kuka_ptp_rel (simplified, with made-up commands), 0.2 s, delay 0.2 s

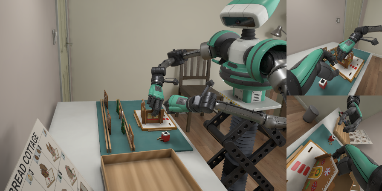R joints 71 42 -80 104 79 -43 -34, 482 3 898, 28 9 -95, 5 99 11, 13, tips 15 32 124, 22 59 125, 8 61 125, -10 42 60, -22 40 54. L joints 5 57 -9 120 101 -45 -5, 423 134 968, -10 -69 -72, -85 44 -30, 19, tips 15 -30 124, 23 -64 126, 7 -64 125, -10 -40 66, -22 -39 60. Torso joints 273. Base. Camera 788 1154 1387, -20 -93 -32, -98 20 5

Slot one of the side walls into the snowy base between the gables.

R: PTP_REL {A1 0.36, A2 0.13, A3 0.25, A4 0.51, A5 0.03, A6 -0.49, A7 0.51}
R: GRIP(14.6)
R: SET_ring({ring_x 0.0, ring_y 0.6, ring_z 2.3})
R: SET_little({little_x 0.4, little_y -0.4, little_z 1.6})
L: PTP_REL {A1 1.67, A2 0.52, A3 -1.37, A4 -0.15, A5 -2.05, A6 0.33, A7 2.64}
L: GRIP(18.9)
